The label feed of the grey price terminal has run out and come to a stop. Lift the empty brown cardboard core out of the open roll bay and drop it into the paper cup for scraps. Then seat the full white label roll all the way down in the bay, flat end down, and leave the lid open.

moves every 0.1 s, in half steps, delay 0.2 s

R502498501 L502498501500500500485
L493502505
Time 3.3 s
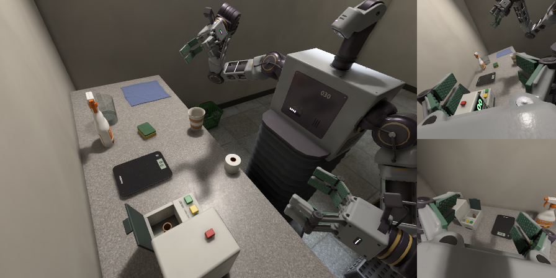C544 R491563415449534421434543561112e521623520 L556589305430507571571516568112e658655301

L477508512500498500473
L455516519501494496500
L434524527501486490478
L428526531499478486500
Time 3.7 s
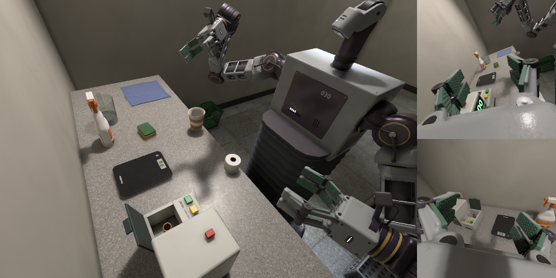C544 R491563415449534421434543561112e521623520 L552591307430507571571515569083e657655301

L434524533500472482478
R506496502 L441520531500468479500e497484482
L445516529500468479500
L445516529501468480500
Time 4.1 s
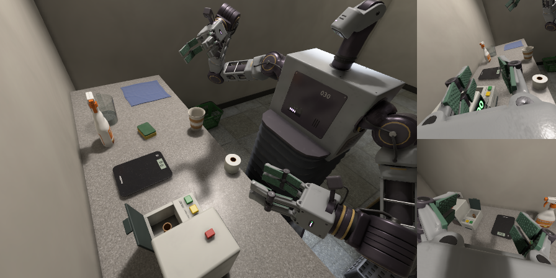C544 R491563415449534421434543561112e521623520 L537596313421516558560507580053e656653299

L447518531500468479500
L447518531500468479500e456480480
L448516529500470479500
L447518528501470480500
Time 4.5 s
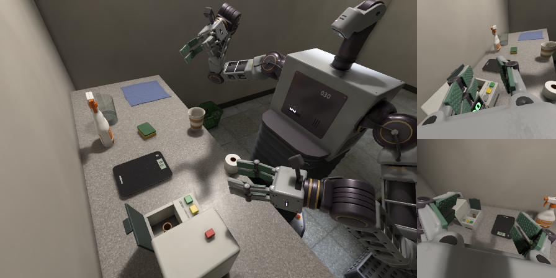C544 R492563415449534421434543561112e521623520 L526600319414528542543499590052e653648294

L448520526501468480500
L448520524500468479500
L446522522500468479500
L448526521500468479500
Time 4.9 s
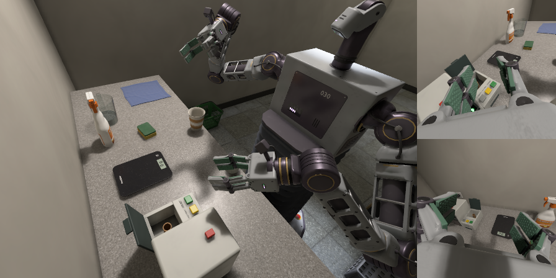C544 R491563415449534421434543562112e521623520 L512605326412543520518493598052e639646292

L449528516500468479500
L450532509500468479500
L451536505500470479500
L454540498500470479500e435478520
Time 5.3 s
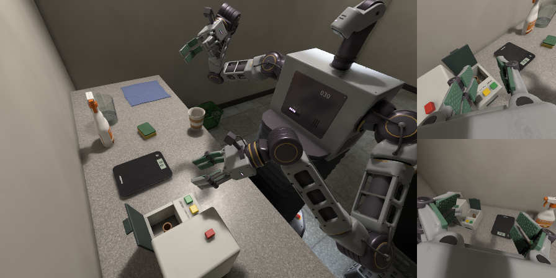C544 R491563415449534421434543562112e521623520 L500612330418557500494492599052e620643296

L458542490500470479500e445460502
L463546481501468480500e455448490
R504496498 L467550474501468480500e460442489
L471556464500472482500e468442485
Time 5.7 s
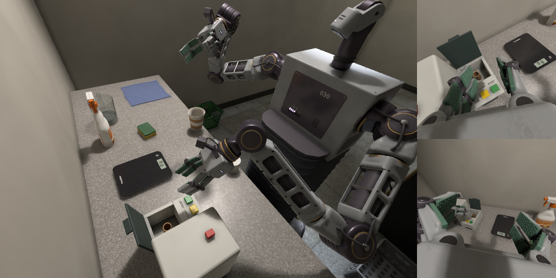C544 R491563415449534421434543561112e521623520 L489621329430569482470494595052e606637300

L471562454499476483500e475450486
L477560453501482487500e484462488
L483548461502490494500e494480492
L493528475501496498500
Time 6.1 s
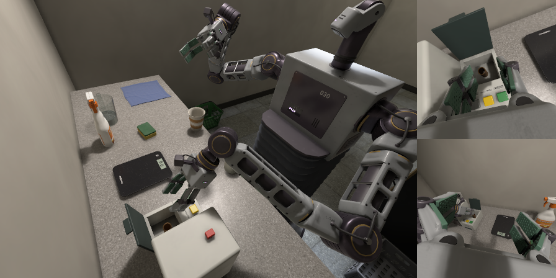C544 R491563415449534421434543561112e521623520 L482635321445578469451500587052e599626297

L499512489
hold
L503498500
hold
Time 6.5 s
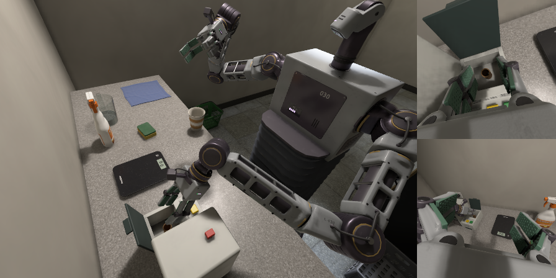C544 R491563415449534421434543561112e521623520 L479641316447579468448500586052e598623295

hold
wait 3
L506494500
hold
hold
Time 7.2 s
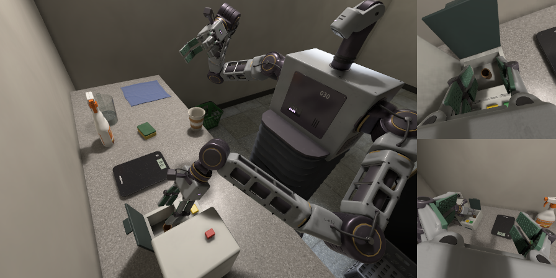C544 R491563415449534421434543561112e521623520 L479641316447579468449500586052e598623295

L504496498
hold
L503498500
L498508493501500498500
L492522485503498497500
L484532476502498494500
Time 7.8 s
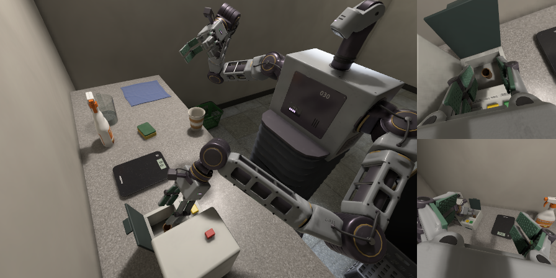C544 R491563415449534421434543561112e521623520 L480640316447579468449500586052e599623295

L481536473504498493500
L489538480
L498540490
L504538498
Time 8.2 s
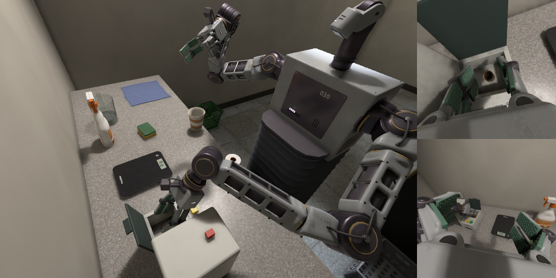C544 R491563415449534421434543561112e521623520 L476647312451582469447501585052e597624297

L506530500
L503516500
hold
hold
